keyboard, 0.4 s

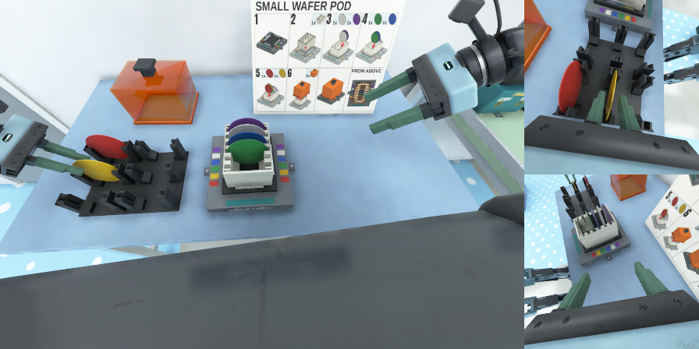R 221 249 286, -70 70 11, 15 0 99, 78. L -427 360 232, 64 77 3, 6 -1 -100, 24. Base. Head -8 60. Camera 1256, 0 87 49, 100 0 0

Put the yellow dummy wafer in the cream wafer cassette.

L> d1 s1 x24
